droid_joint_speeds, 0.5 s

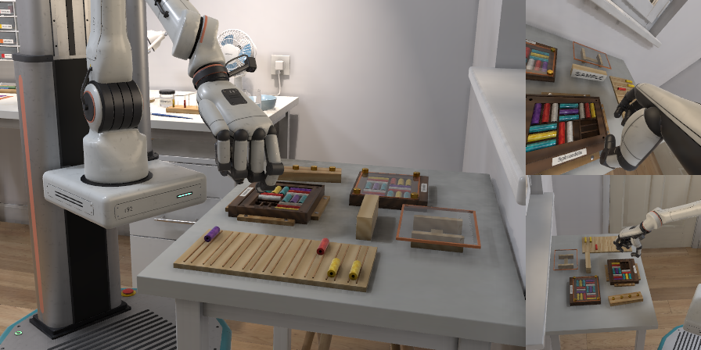R joints 9 -4 126 -4 25 -8, 573 -51 55, 0 2 -100, 99 -15 -1, 26, tips 24 33 154, 24 100 157, 9 62 106, -14 57 93, -30 55 84. Torso joints 313. Base. Camera 1339 -787 377, -68 68 -27, 71 71 1

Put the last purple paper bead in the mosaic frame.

[0.01, 0.14, -0.15, -0.99, 0.20, 1.36, 0.81, 0.000, 0.000, 0.000, 0.000, 0.000, 0.000, 0.000, 0.000, 0.000, 0.000, 0.000, 0.000, 0.000, 0.000, 0.000, 0.000, 0.000, 0.000, 0.000]
